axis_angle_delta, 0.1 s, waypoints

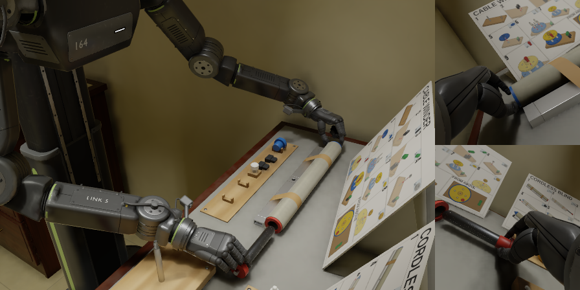R 527 -123 27, 53 27 -80, 85 -8 53, 9, tips 12 24 104, 13 54 105, 5 38 53, -9 35 47, -18 35 42. L 558 408 26, 40 -29 -87, -90 5 -43, 11, tips 12 -23 104, 13 -56 105, 5 -37 62, -8 -34 56, -18 -33 50. Base. Camera 792 -622 639, -45 73 -51, 86 50 -4

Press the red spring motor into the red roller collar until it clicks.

right position: 0.0 1.8 -0.1; rotation: 0.11 -0.98 0.19 0.6; gripper: 0.0; thumb: 0.4 2.8 -1.2; index: 0.6 -2.8 -1.3; middle: 0.0 0.0 0.0; ring: 0.0 0.0 0.0; little: 0.1 -0.1 0.1
left position: 0.0 0.1 0.0; gripper: 1.1; thumb: 0.0 0.0 0.0; index: 0.0 0.0 0.0; middle: 0.1 0.0 -0.1; ring: 0.0 0.0 0.0; little: 0.1 0.0 0.0
base: 0.0 0.0 0.0
